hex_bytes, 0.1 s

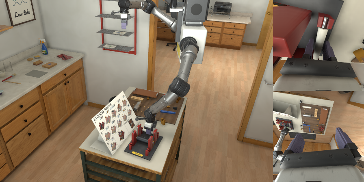R -95 496 1935, 0 100 0, 5 0 100, 94. L 110 1140 1353, -1 100 1, 43 0 90, 30. Base. Camera 1195, 0 50 86, 100 -1 0

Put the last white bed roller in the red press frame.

80080080080080080000081C82E78D800800839937800800800
